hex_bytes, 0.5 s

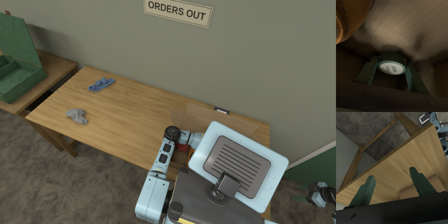R 753 901 182, -23 94 25, -73 0 -68, 70. L 391 1049 295, 8 86 -50, 99 0 16, 54. Base. Camera 1071, 5 79 61, 100 -6 0

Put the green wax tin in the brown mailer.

8008008008008008005CD80080180780080080065A800800800
